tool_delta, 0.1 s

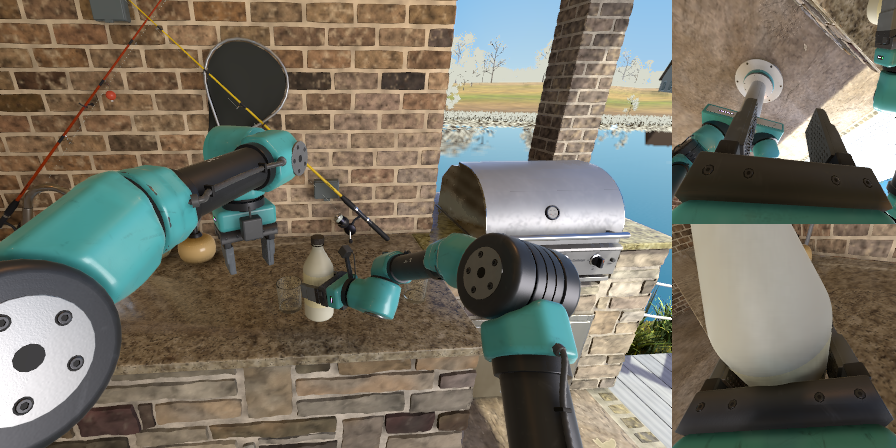R -52 476 765, -80 14 58, 59 0 81, 73. L -154 285 538, 0 100 1, 87 0 49, 56. Camera 640, 0 37 93, 100 0 0

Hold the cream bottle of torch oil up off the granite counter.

R501449491502500500496 L515513502500500508500
